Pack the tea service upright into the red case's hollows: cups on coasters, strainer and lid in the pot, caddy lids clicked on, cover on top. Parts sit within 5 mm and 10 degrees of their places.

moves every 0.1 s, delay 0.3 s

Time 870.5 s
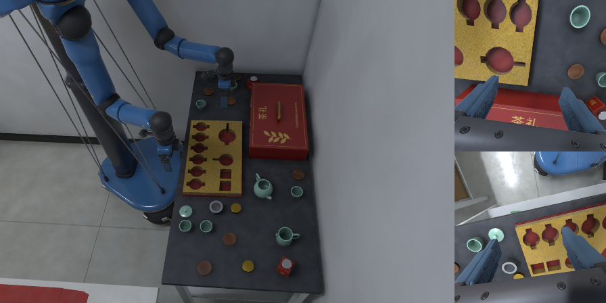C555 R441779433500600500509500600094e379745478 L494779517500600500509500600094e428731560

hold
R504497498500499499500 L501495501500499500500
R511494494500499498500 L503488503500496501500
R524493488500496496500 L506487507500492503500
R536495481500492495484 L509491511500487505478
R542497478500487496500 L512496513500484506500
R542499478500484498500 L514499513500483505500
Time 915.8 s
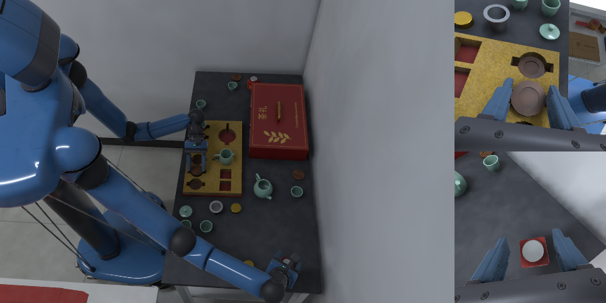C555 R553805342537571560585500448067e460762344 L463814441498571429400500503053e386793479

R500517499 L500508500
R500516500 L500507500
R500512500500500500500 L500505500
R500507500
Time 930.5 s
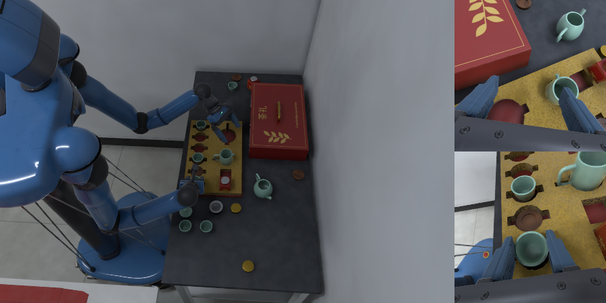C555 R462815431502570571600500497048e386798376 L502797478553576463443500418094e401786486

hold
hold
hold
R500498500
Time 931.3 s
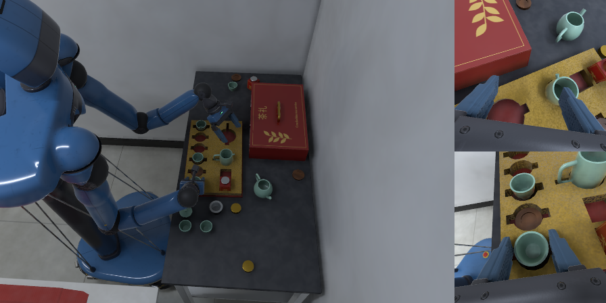C555 R462815431502570571600500497056e386798376 L502797478553576463443500418094e401786486

R520484464500514500500
R523492458500516500512
R524496456499518500500
R524498456499518500500
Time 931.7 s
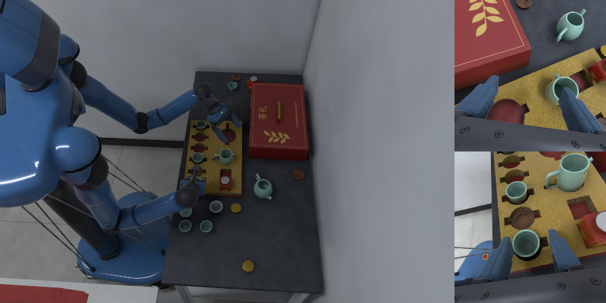C555 R467806422511570570599500485056e389798377 L502797478553576463443500418094e401786486

R525500456500518500500
R525500456500518500500
R525499456499518500500
R525499456499518500500
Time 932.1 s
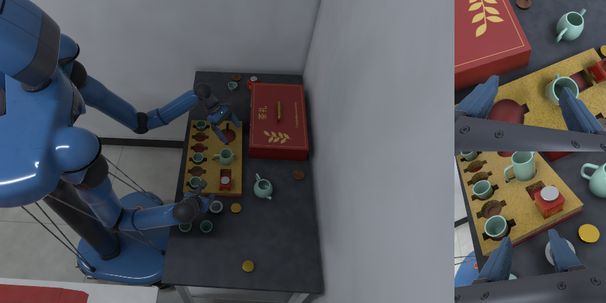C555 R478804403528570565592500460061e391798378 L502797478553576463443500418094e401786486

R524502456500518500500
R523504457500517500500
R520509464499515500500
R516513472499512500500
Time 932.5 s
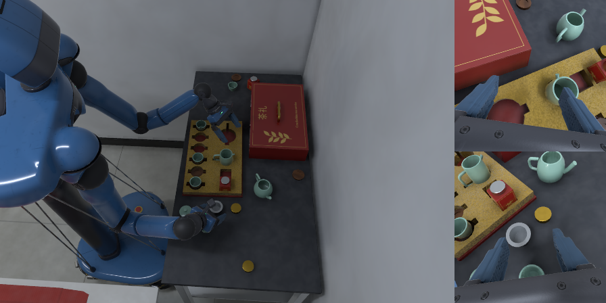C555 R489803384545570555577500437068e397798377 L502797478553576463443500418094e401786486

R509514483499507500500
R504513493
R501509499500501500500
hold
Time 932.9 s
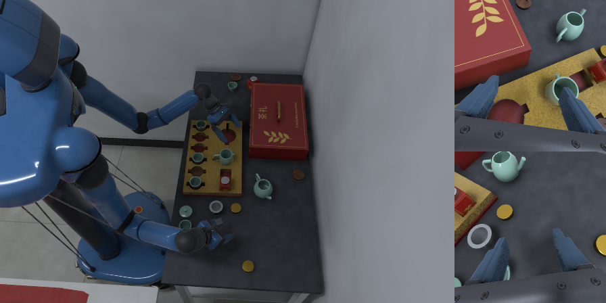C555 R496807370554571546564501423068e399798376 L502797478553576463443500418094e401786486

hold
hold
B501503498
B505511490
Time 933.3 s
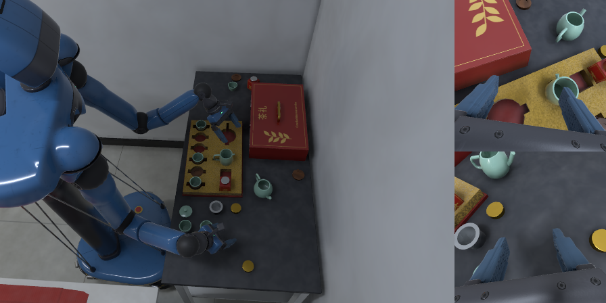C555 R497811368555571544562500422068e398798376 L502797478553576463443500418094e401786486

B510521479
B514532468
B519541459
B523548452
B526553447
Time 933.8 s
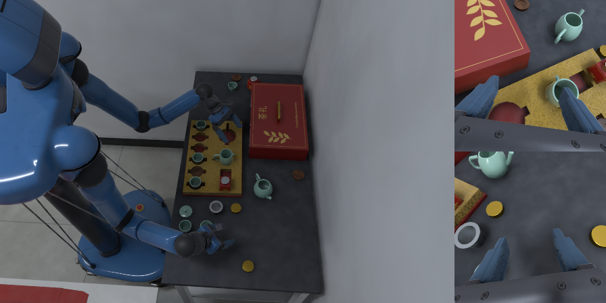C555 R495811368557570542559501419068e396798383 L505796478551577461439500421094e405786493

B527555443
B527556442
B526554445
B524550449
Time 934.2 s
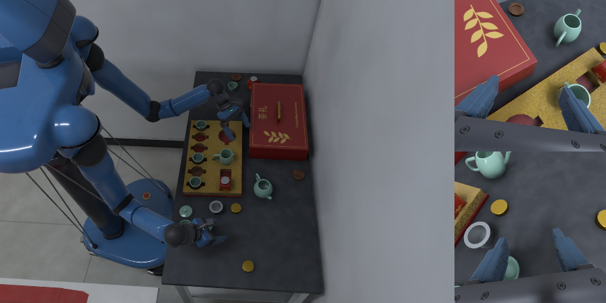C555 R488811373563571532545500411068e392798403 L514797480544576453427500431094e419786510

B521544454
B517537462
B513528472
B508517483
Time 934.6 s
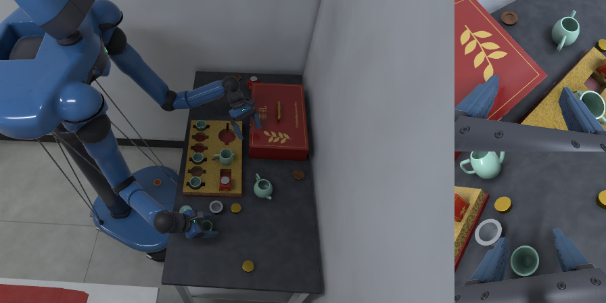C555 R481811378567571521530500405068e391798422 L525797479536576446417500444094e435786524

hold
hold
R498500498
hold
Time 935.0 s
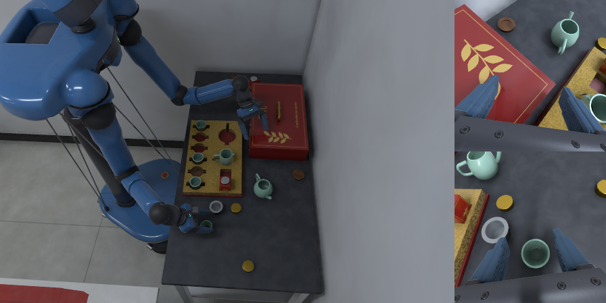C555 R479811381569571516523500403068e392798429 L530797478532576444413500450094e441786528

hold
R501500502
R501506501
R500513499
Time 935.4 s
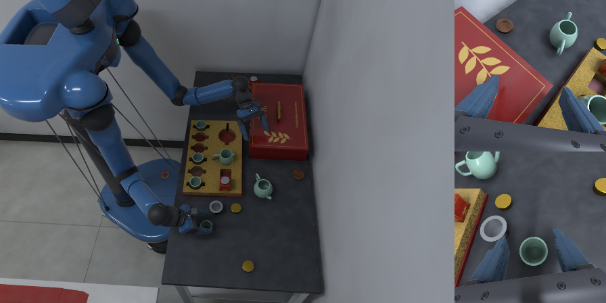C555 R478811380569571516523500403068e392798429 L529797477532576444413500451094e441786528

R500516499
R500515500
R500512501
R500509501
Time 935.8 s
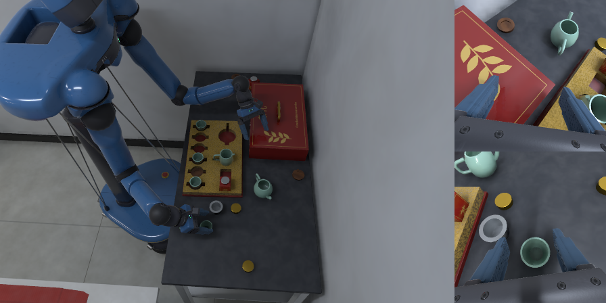C555 R478815380569571517523500403068e391798431 L530797477532576444413500450094e441786528

R500505500
hold
hold
R499499500500500500460
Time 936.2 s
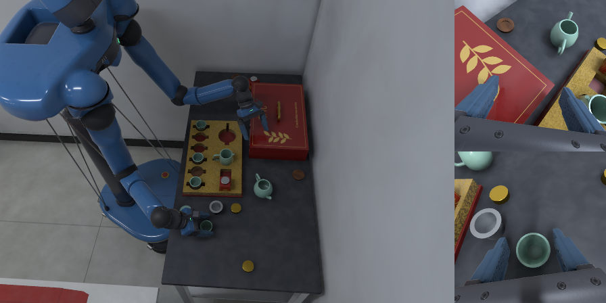C555 R479819380569571516523500403068e390798431 L530797477532576444413500450094e441786528

R499499500500500500460
R500500500500500500460
R500500500500500500460
R500500500500500500490
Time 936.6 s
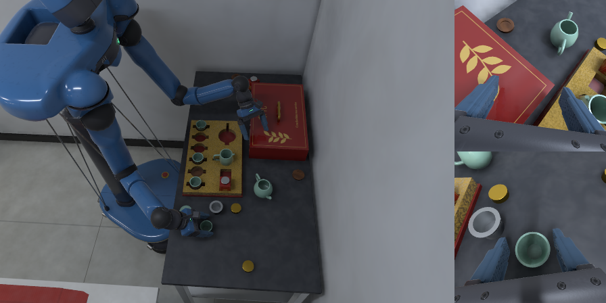C555 R478820380569571516523500403066e390798432 L530797477532576444413500450094e441786528

R500500500500500500490
R500499500500500500490 L500499499
R500492501 L501494494
R499483503499499500500 L502489486499499500500
R497475514500495500500 L504491471499498499500
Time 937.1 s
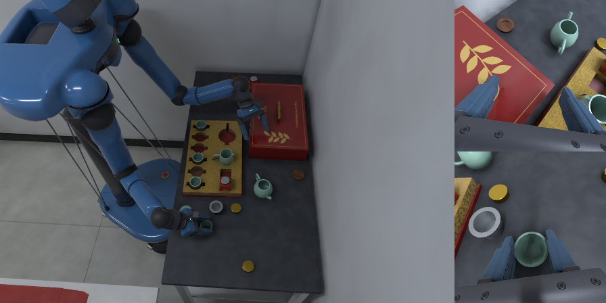C555 R478820380569571517523500403048e390798431 L529797477532576444413500450094e441786528

R495470528500490500500 L505496456498497499500
R492472538500487500500 L506502450498496499500
R491476544501485500500 L507506449498496499500
R490483548501483500500 L507507448498496498500
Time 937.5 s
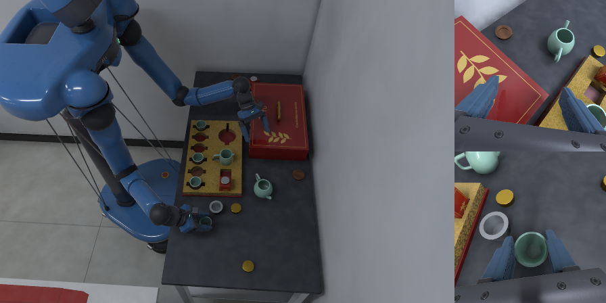C555 R478811385568571520528500404048e390798431 L531793468534576444414500449094e444784522

R490490550501482500500 L506509448498496498500
R490493551501482500500 L506511449498497498500
R489493551501482500500 L506512451498497498500
R489496551500482500500 L505515459498497499500
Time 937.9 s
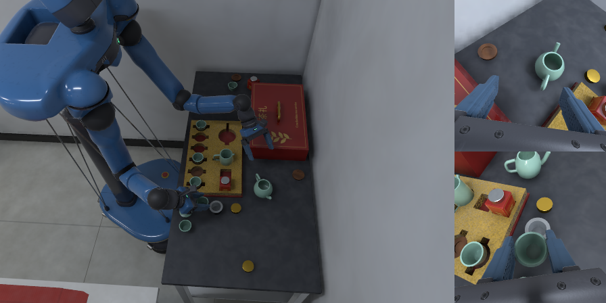C555 R473802405561571534549500413048e387798435 L534796444538573444417500444094e446779512

R489499551500482500500 L504517469498497499500
R490503550501483500500 L502517483
R490508547501484500500 L500515494
R492516536501487499500 L500508500
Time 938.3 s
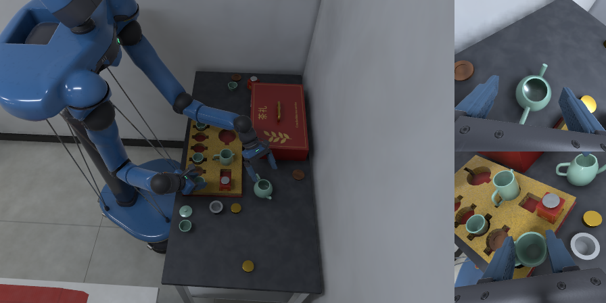C555 R469800427550571549571500429048e381798437 L537803424542571444420500440094e448773502

R495522523501492500500 L500502501
R498520511501496500500
R499515503
R499508501
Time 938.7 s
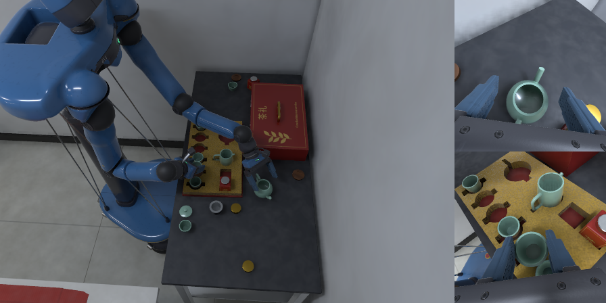C555 R465805445539571559584500446048e375797438 L537807421543570443421500439094e448773502

L500500500
hold
R500500500
hold
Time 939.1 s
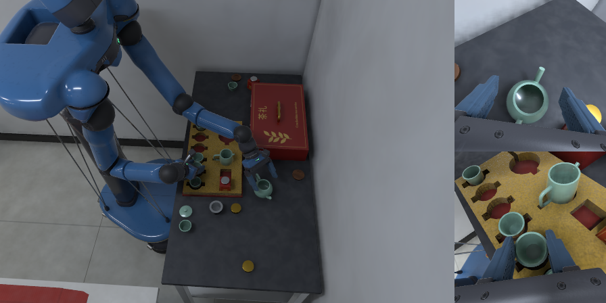C555 R464811446537570560585500447048e372796438 L537807421543570444421500439094e448773502

hold
L500500499
R500500499
hold
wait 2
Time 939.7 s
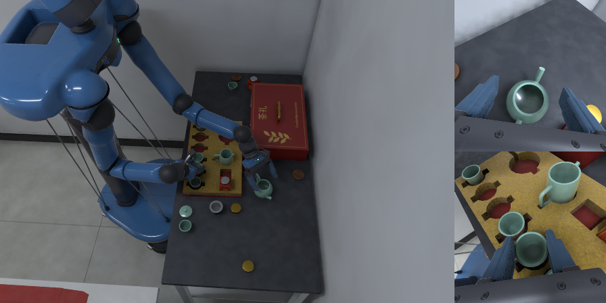C555 R464811446537570560585500447048e373797438 L537808421543570444421500439094e448773501

R499500500499500500500 L499505499
R498501500 L498510499501501500500
R499504501 L498515499
R500506501 L499517499
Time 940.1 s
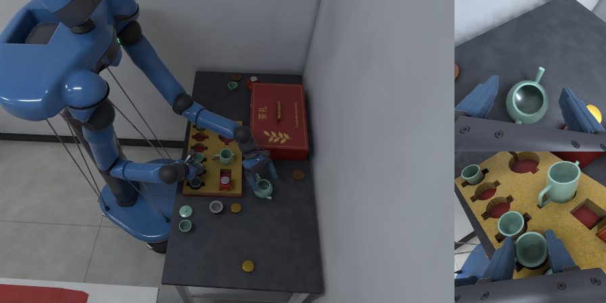C555 R464811446537571560585500447048e373796438 L537808421543570444421500439094e448773501

R500507500 L499516500
R500508500 L500513500
R500507500 L500510500
R500504500 L500507500
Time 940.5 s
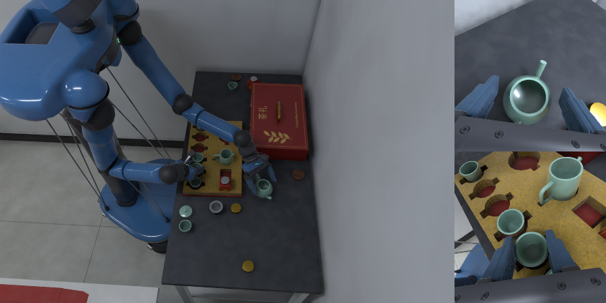C555 R464813446537571560585500448048e371796439 L537816421542571444420500440094e448773501

hold
hold
hold
R499500500500500500510 L500500501500500500460
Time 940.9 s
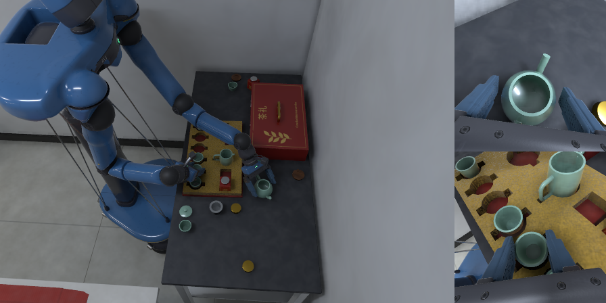C555 R464816446537571560585500447048e371796439 L537819421542571444420500440094e448772501

R499500500500500500508 L500500501500500500460
L500500500500500500460
L500499500500500500460
L500499500500500500490
L500499500500500500490
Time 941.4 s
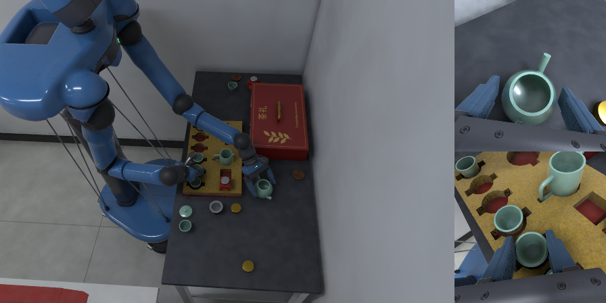C555 R464816446537571560585500447048e371796439 L537819421542571444420500440084e448772501

L500495500500500500490
L499487500
R500499500 L496478506500501500500
L490471517500503500500
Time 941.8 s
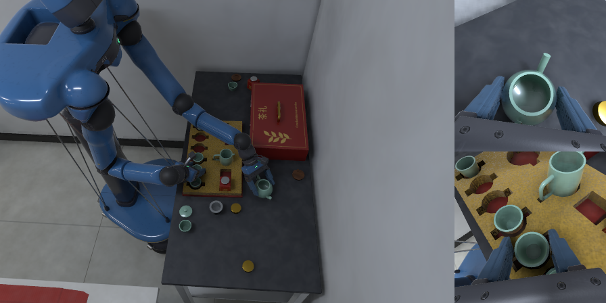C555 R464816446537571560585500447056e371796439 L537819421542571444420500440079e448773501

L485469528500505500500
L481470534499506500500
L479473536499506500500
L479475537500507500500
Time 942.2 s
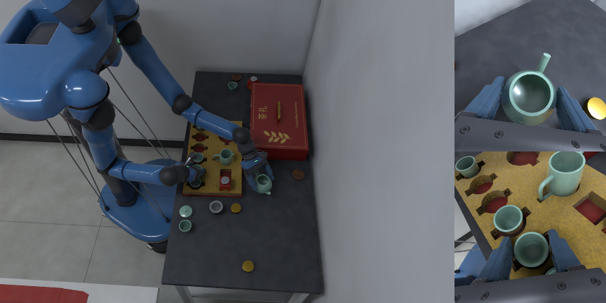C555 R464816446537571560585500447056e371796439 L535810424541571443419500441079e446776504

R500495500 L479476538501507500500
R500487500 L479476538500507500500
R508479500500501500500 L478480539500507500500
R522473500500504500500 L477486540500507501500
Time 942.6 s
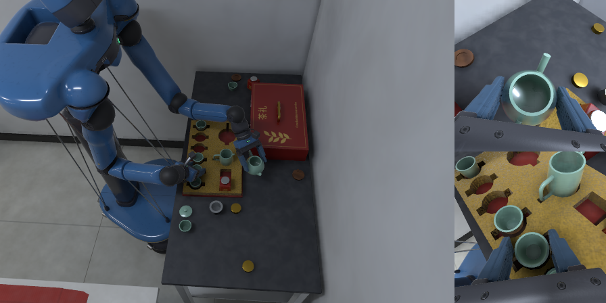C555 R464816446537571560585500447056e371796439 L526798440536571439414500449079e440783514

R535474499500507500500 L477494541500507501500
R544481499500509500500 L478504541500507500500
R549486499500510500516 L478513541500507500500
R550488498500510500500 L478518540500507501500
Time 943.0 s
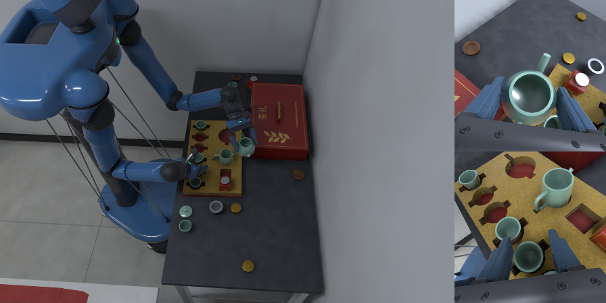C555 R471805446540571558583500444056e381798434 L515789459529571435409500459079e434789525

R551490498500510499500 L478521539500507500500
R551492498500510499500 L479524537500507500500
R551497498500510500500 L482525532500506501500
R551503498500511500500 L486524525500504500500
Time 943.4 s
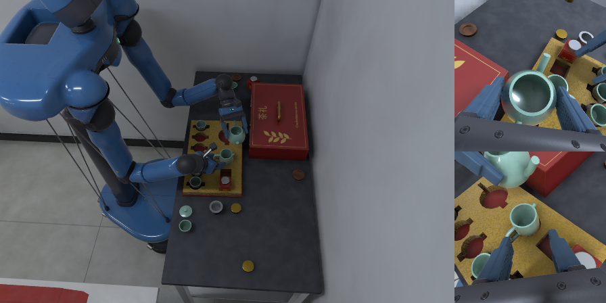C555 R493799446548571552574500432056e400798430 L505795477522571433405500469079e423794534

R551508498500511499500 L491521516500503500500
R550510497500510499500 L495517507
R550511497499510500500 L498511502
R550511497499511500500
